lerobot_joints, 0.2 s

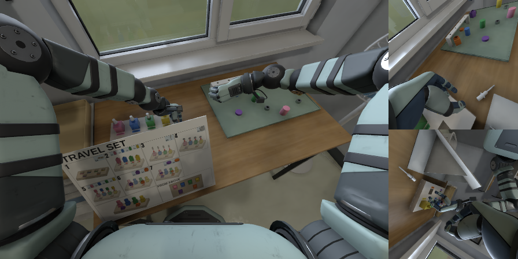R joints 130 20 6 94 -56 -28 -134, 540 -65 994, 63 58 -52, -68 73 -1, 0, tips 12 35 104, 14 44 105, 5 36 57, -8 35 51. L joints 131 8 21 107 3 -5 2, 497 61 868, -30 -28 -91, -95 16 26, 12, tips 12 -22 105, 12 -57 105, 6 -36 62, -8 -34 55. Torso joints 681. Base. Head 0 57. Camera 125 -1 1400, 54 0 -84, 0 -100 0
{"right_j1.pos": 130.0, "right_j2.pos": 19.6, "right_j3.pos": 5.7, "right_j4.pos": 93.9, "right_j5.pos": -56.4, "right_j6.pos": -27.6, "right_j7.pos": -134.1, "right_grip.pos": 0, "right_thumb_x.pos": 12.3, "right_thumb_y.pos": 34.6, "right_thumb_z.pos": 103.7, "right_index_x.pos": 14.5, "right_index_y.pos": 43.7, "right_index_z.pos": 105.3, "right_middle_x.pos": 5.3, "right_middle_y.pos": 36.5, "right_middle_z.pos": 57.5, "right_ring_x.pos": -8.3, "right_ring_y.pos": 34.9, "right_ring_z.pos": 51.1, "left_j1.pos": 131.1, "left_j2.pos": 8.1, "left_j3.pos": 20.8, "left_j4.pos": 107.2, "left_j5.pos": 3.4, "left_j6.pos": -4.5, "left_j7.pos": 2.3, "left_grip.pos": 15, "left_thumb_x.pos": 12.4, "left_thumb_y.pos": -21.8, "left_thumb_z.pos": 104.6, "left_index_x.pos": 12.5, "left_index_y.pos": -56.7, "left_index_z.pos": 104.9, "left_middle_x.pos": 5.7, "left_middle_y.pos": -36.4, "left_middle_z.pos": 62.4, "left_ring_x.pos": -8.1, "left_ring_y.pos": -33.9, "left_ring_z.pos": 55.1, "t1.pos": 680.9, "forward.pos": 0.0, "left.pos": 0.0, "turn_left.pos": 0.0, "pan.pos": 0.0, "tilt.pos": 57.3}

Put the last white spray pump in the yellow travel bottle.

{"right_j1.pos": 130.0, "right_j2.pos": 19.6, "right_j3.pos": 5.7, "right_j4.pos": 93.9, "right_j5.pos": -56.4, "right_j6.pos": -27.5, "right_j7.pos": -134.2, "right_grip.pos": 0, "right_thumb_x.pos": 12.5, "right_thumb_y.pos": 38.1, "right_thumb_z.pos": 102.8, "right_index_x.pos": 14.6, "right_index_y.pos": 40.5, "right_index_z.pos": 104.6, "right_middle_x.pos": 5.3, "right_middle_y.pos": 36.5, "right_middle_z.pos": 57.4, "right_ring_x.pos": -8.3, "right_ring_y.pos": 34.9, "right_ring_z.pos": 51.0, "left_j1.pos": 123.4, "left_j2.pos": 8.0, "left_j3.pos": 22.3, "left_j4.pos": 105.4, "left_j5.pos": 2.9, "left_j6.pos": 0.6, "left_j7.pos": 8.3, "left_grip.pos": 15, "left_thumb_x.pos": 12.2, "left_thumb_y.pos": -21.7, "left_thumb_z.pos": 104.5, "left_index_x.pos": 12.3, "left_index_y.pos": -56.8, "left_index_z.pos": 104.9, "left_middle_x.pos": 5.6, "left_middle_y.pos": -36.3, "left_middle_z.pos": 61.6, "left_ring_x.pos": -8.1, "left_ring_y.pos": -33.9, "left_ring_z.pos": 54.9, "t1.pos": 681.1, "forward.pos": 0.0, "left.pos": -0.1, "turn_left.pos": 0.0, "pan.pos": -0.1, "tilt.pos": 57.3}
